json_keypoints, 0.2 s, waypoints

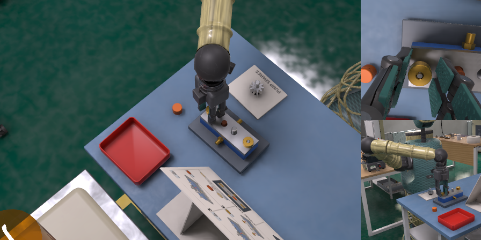R 719 -45 84, 0 0 -100, -19 98 0, 34. Camera 999 560 1360, -13 -43 -89, -93 38 -4
{"arm": {"points": [718.9, -45.5, 204.2, 723.6, -71.9, 84.2, 713.5, -18.7, 84.3]}}

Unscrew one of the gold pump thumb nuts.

{"arm": {"points": [718.7, -46.7, 203.8, 701.7, -67.3, 83.8, 735.5, -25.0, 83.9]}}
